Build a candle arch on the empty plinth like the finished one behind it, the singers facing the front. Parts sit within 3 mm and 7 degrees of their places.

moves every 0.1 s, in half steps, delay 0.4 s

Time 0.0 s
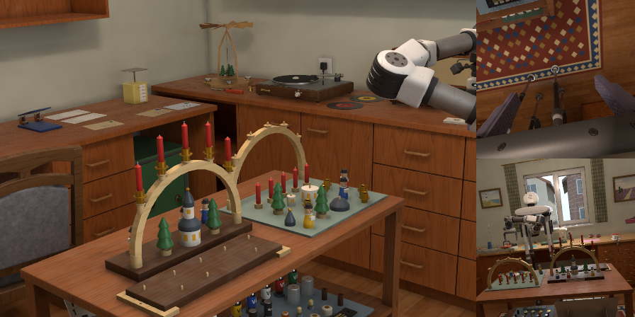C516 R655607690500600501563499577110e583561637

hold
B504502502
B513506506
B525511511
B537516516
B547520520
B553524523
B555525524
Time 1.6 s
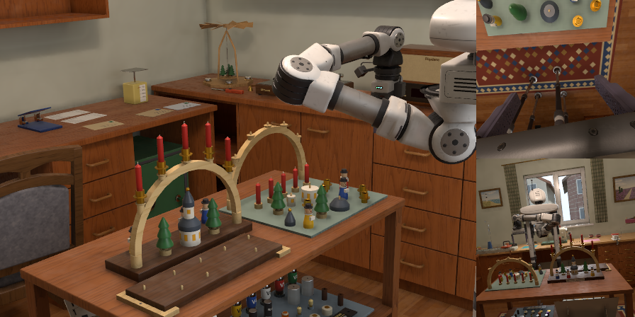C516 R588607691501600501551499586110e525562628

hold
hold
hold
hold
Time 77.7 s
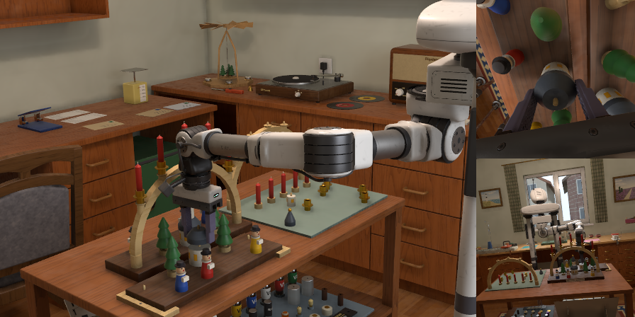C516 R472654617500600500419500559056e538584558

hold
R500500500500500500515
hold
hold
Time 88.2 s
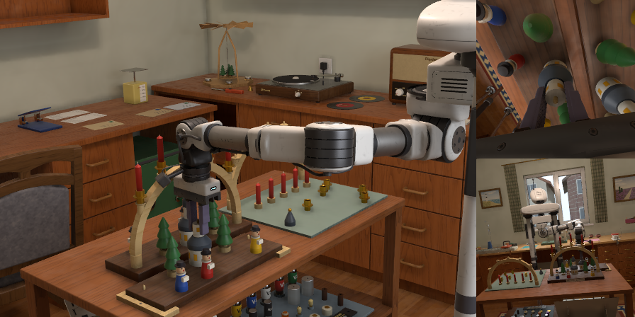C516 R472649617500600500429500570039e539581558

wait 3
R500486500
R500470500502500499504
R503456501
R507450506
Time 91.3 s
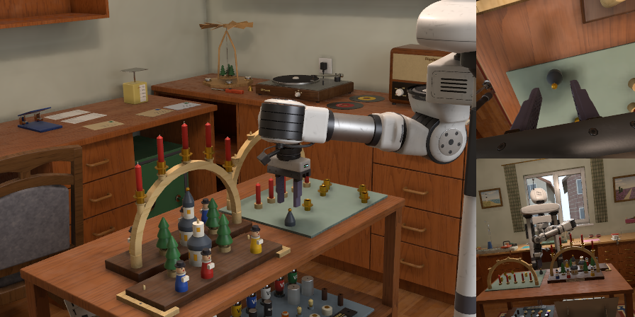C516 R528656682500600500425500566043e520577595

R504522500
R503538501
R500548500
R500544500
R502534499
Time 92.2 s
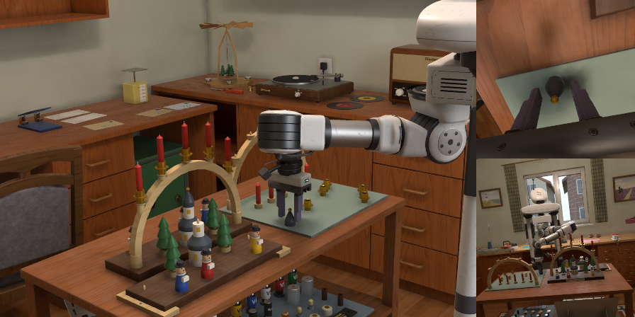C516 R529668682500600500425500566043e518584597

R500500500
R500500500500500500460
R500500500500500500460
R500500500500500500460
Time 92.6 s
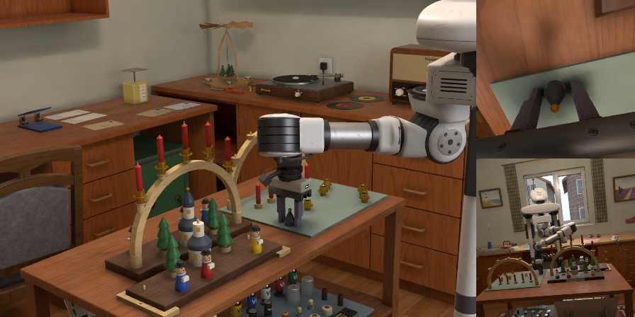C516 R529670682500600500425500566043e518585597

hold
R500500500500500500470
hold
hold
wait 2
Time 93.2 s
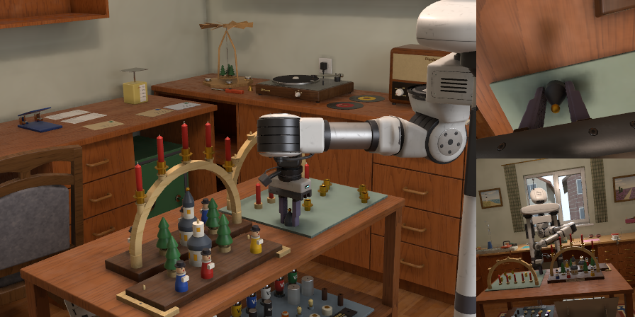C516 R529670682500600500425500566028e518585597

hold
R497486497
R492468492
R477452473
R459444452
R446442437
R440444428
R436448425499500498500
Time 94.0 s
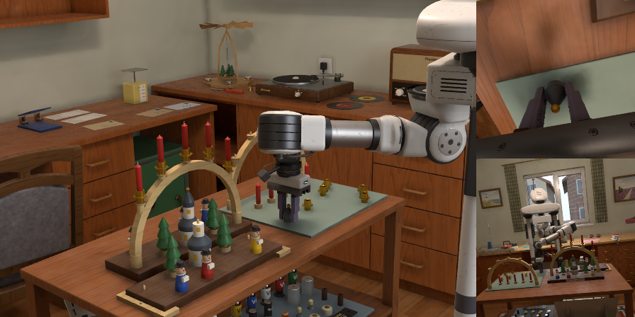C516 R527664680500600500425499566028e519582593

R434452426
R434454426
R434456424
R433458423
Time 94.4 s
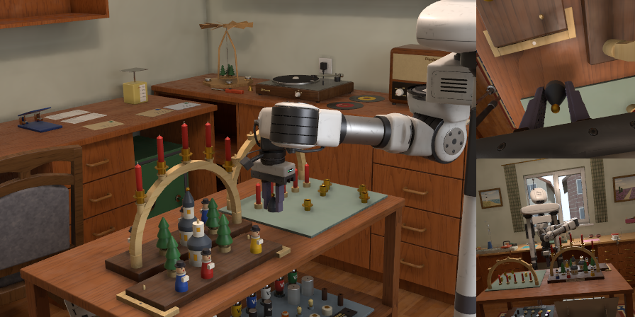C516 R516653667500600501425499566028e525576581

R433462423
R433464423
R431466423500500500500
R430468422
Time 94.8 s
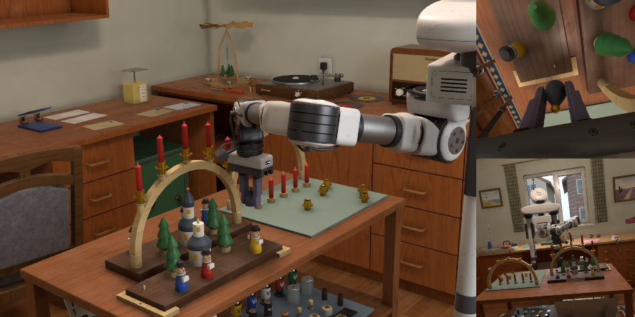C516 R499642648500600500425500566028e534572566

R430474422
R438484429
R448496442
R465506461
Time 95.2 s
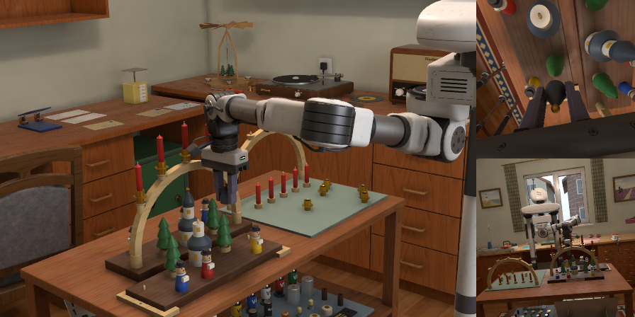C516 R486635633500600500425500566028e538571562

R482514479
hold
hold
R500500500
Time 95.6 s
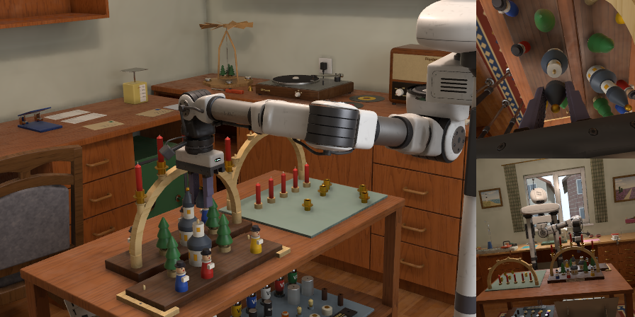C516 R473633618500600500425500566028e540572559

hold
R500502500
R498512501
R498522501
R498528501
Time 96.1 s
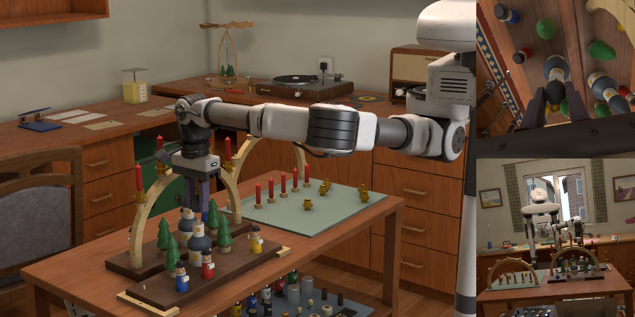C516 R472635617500600500425500566028e540573559

R498528501
R500522500
R500516500
R500510500
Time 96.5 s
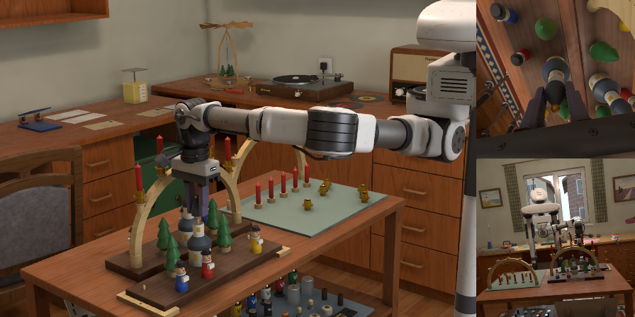C516 R472638617500600500425500566028e540575559

hold
hold
R500502500500500500515
hold
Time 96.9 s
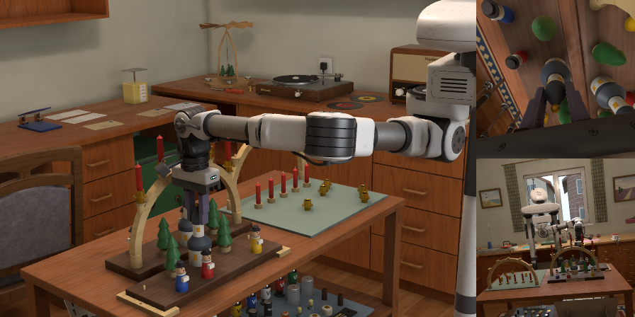C516 R472642617500600500425500566028e539576559

hold
hold
hold
hold
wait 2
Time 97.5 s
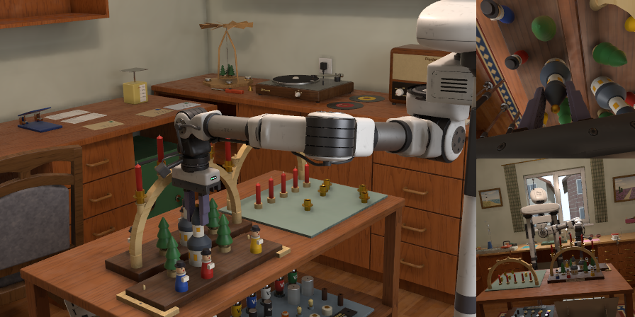C516 R472642617500600500425500566043e539577559

R500484500
R500468500500500500492
R500446500
R503430501
R507434506
R515448515
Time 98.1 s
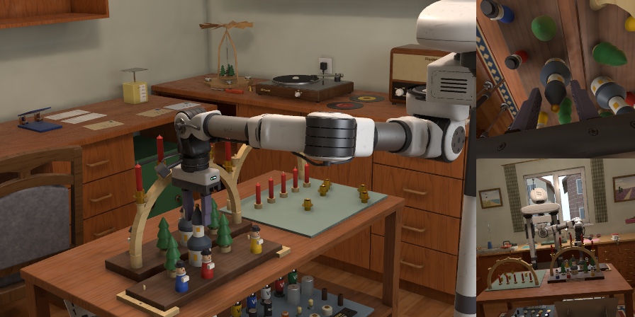C516 R472640617500600500425500566043e539575559

R533460536
R553466555
R564470570
R567474577
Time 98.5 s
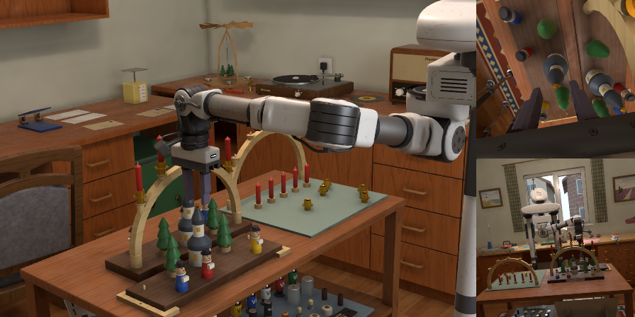C516 R473627618500600500424500565035e541568560

R565476583
R562478586e478496529
R560480590e466512537
R555484589e466502546
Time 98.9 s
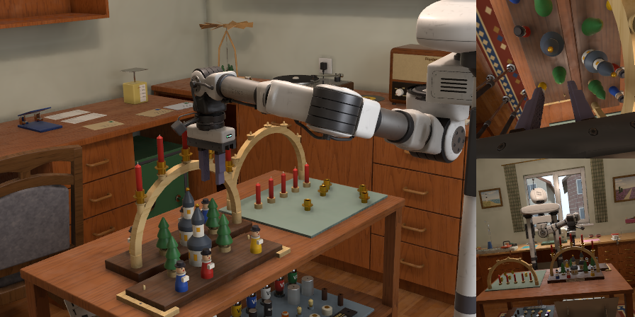C516 R484619631500600500424500566035e541563562

R551484591
R549482594
R544484599e463500574
R538486599e457516580
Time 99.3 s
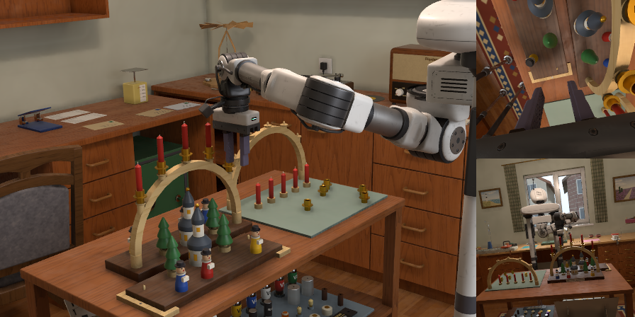C516 R498615650500600500424500565035e535562571

R534488601
R530488603
R527490604
R520490605
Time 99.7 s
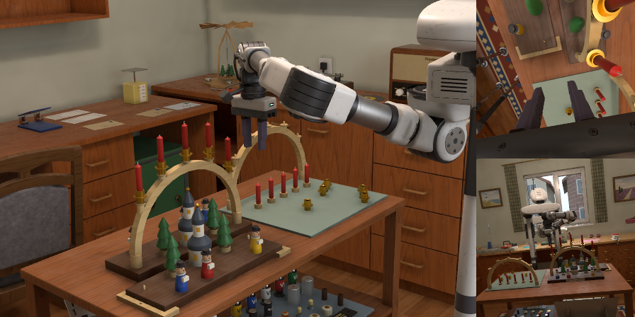C516 R507611668500600500424500565035e530560582

R514492605
R512492606
R509494608
R502496608
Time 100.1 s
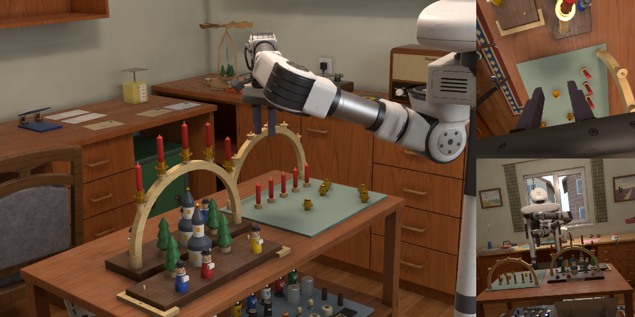C516 R514609694500600500424500565035e523559608

R497500606
R494504604
R490510592
R490514577
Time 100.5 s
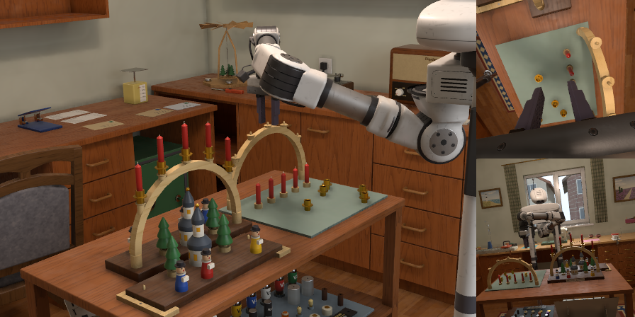C516 R516607717500600500424501565035e523559632

R491516550
R494516525
R495510509
hold
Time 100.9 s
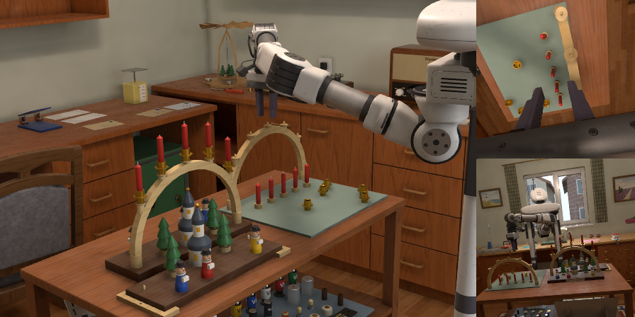C516 R514608738500600499424501565035e528563653

hold
hold
R495510498
R491522500502500499500
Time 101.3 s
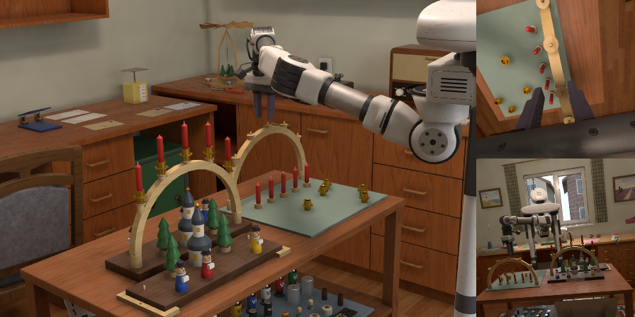C516 R513611744500600500424500565035e529564656

R489538500
R491546500
R495542498
R497534499
R498526501
